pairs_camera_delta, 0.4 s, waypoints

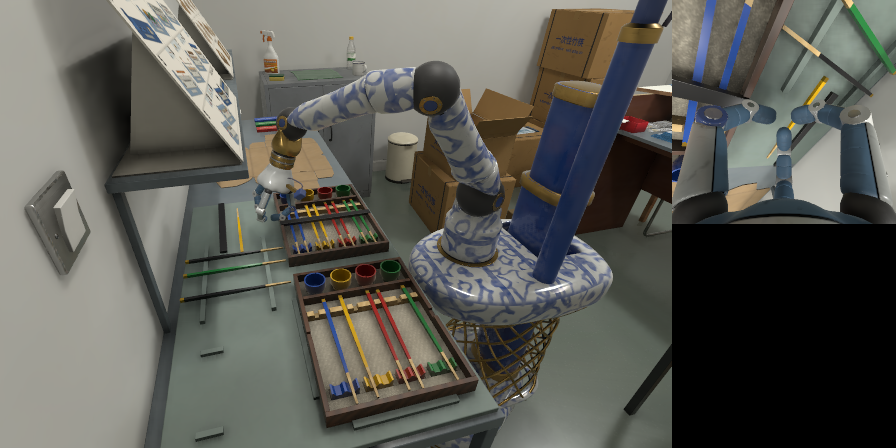R -180 -13 946, -32 86 39, -91 -16 -38, 20, tips 0 -18 133, 15 9 132, -15 9 133. Base. Camera 569, 0 -84 -54

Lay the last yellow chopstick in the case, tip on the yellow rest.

position x=-82 y=+36 z=+37 rotation rx=+4.3 ry=+2.6 rz=-5.0 grip=-1 thumb thumb_x=+0 thumb_y=+0 thumb_z=+0 index index_x=+0 index_y=+0 index_z=+0 middle middle_x=+0 middle_y=+0 middle_z=+0
